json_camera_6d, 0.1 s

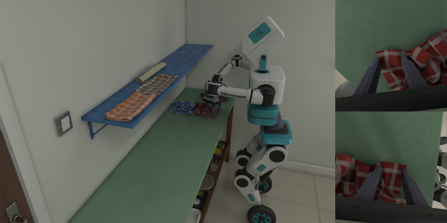R 401 -26 2232, 4 90 44, 84 21 -50, 47. L 333 33 2118, 4 90 44, -64 -32 70, 47. Base. Camera 999, -4 -90 -44
{"right": {"position": [0.401, -0.026, 2.232], "rotation": [0.540, -0.389, 0.747, 0.841, 0.206, -0.501], "gripper": 0.047}, "left": {"position": [0.333, 0.033, 2.118], "rotation": [-0.766, 0.309, -0.564, -0.642, -0.317, 0.698], "gripper": 0.047}, "base": [0.000, 0.000, 0.000]}

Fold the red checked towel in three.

{"right": {"position": [0.402, -0.022, 2.234], "rotation": [0.540, -0.389, 0.747, 0.841, 0.206, -0.501], "gripper": 0.047}, "left": {"position": [0.333, 0.036, 2.120], "rotation": [-0.765, 0.309, -0.565, -0.643, -0.317, 0.697], "gripper": 0.047}, "base": [0.000, 0.000, 0.000]}
